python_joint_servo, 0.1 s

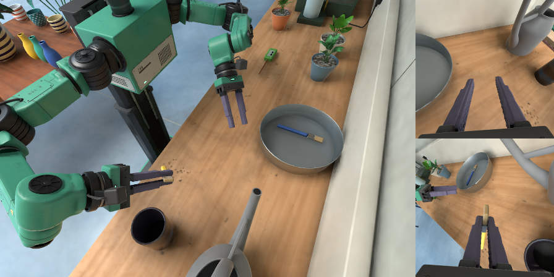R joints 77 101 -78 87 -38 79 -30, 417 -352 1137, 37 68 -63, 33 -73 -60, 9. L joints 71 35 -68 108 -121 58 50, 481 -84 1073, 53 -57 -63, -49 -81 33, 40. Torso joints 806. Camera 629 -470 1584, -33 47 -82, 88 48 -8
right.servo_j([1.347, 1.760, -1.353, 1.522, -0.660, 1.371, -0.527])
right.gripper.move(0.009)
left.servo_j([1.241, 0.607, -1.178, 1.889, -2.115, 1.011, 0.866])
left.gripper.move(0.040)
torso.move(0.806)

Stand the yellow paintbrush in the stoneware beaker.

right.servo_j([1.365, 1.763, -1.333, 1.471, -0.681, 1.408, -0.690])
right.gripper.move(0.000)
left.servo_j([1.261, 0.632, -1.190, 1.824, -2.155, 1.081, 0.875])
